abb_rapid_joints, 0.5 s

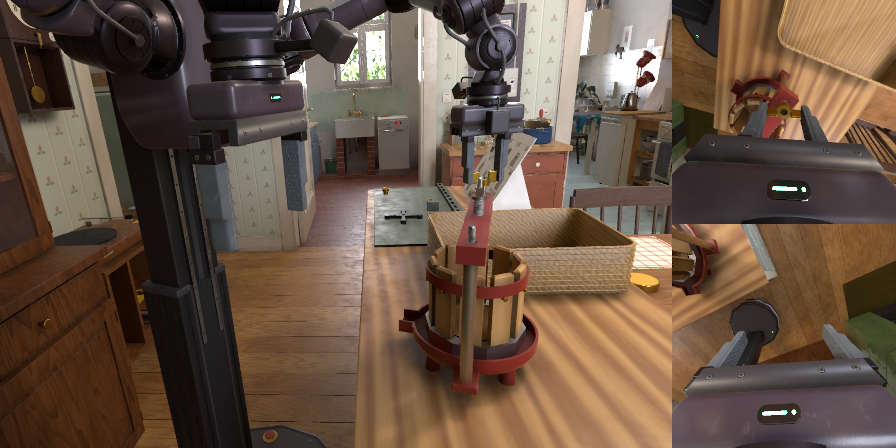R joints -16 123 16 122 -70 24 135, 392 -350 337, 0 0 -100, 0 -100 0, 110. L joints 114 18 -122 83 -69 25 98, 545 100 285, 0 0 -100, 83 56 0, 47. Torso joints 911. Base. Camera 616 -664 447, -41 86 -31, 91 41 -6
T_ROB_R: MoveAbsJ [-16.0,122.6,15.5,121.7,-69.9,24.4,135.2], vmax, fine, tool0;
T_ROB_R: g_MoveTo 110.0;
T_ROB_L: MoveAbsJ [113.7,17.5,-121.7,83.3,-68.7,25.2,98.2], vmax, fine, tool0;
T_ROB_L: g_MoveTo 46.8;
Set_torso [911.3];
Set_base [0.0,0.0,0.0];

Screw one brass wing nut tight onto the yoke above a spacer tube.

T_ROB_L: MoveAbsJ [113.0,17.6,-121.8,83.3,-68.3,24.6,98.2], vmax, fine, tool0;
T_ROB_L: g_MoveTo 37.2;
Set_base [0.1,0.1,0.0];
